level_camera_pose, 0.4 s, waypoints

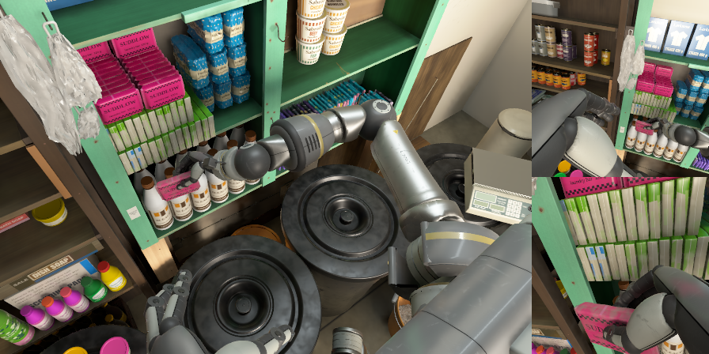R -187 652 488, -69 65 -33, -43 0 90, 12, tips 12 26 104, 17 51 105, 3 51 105, -10 50 102, -23 48 91. L -24 309 96, 29 66 69, 91 5 -42, 81, tips 13 10 103, 18 -89 104, 3 -89 105, -11 -90 102, -24 -88 86. Camera 1772, 2 79 61, 100 -2 0
R453663372431565467457500590012t500500500i500500500m500500500r500500500l500500500 L494577274529566569591505458081t500500500i500500500m500500500r500500500l500500500

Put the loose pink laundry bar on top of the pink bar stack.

R455637375422562492487496599000t499520493i501488496m500495498r500498499l501499500
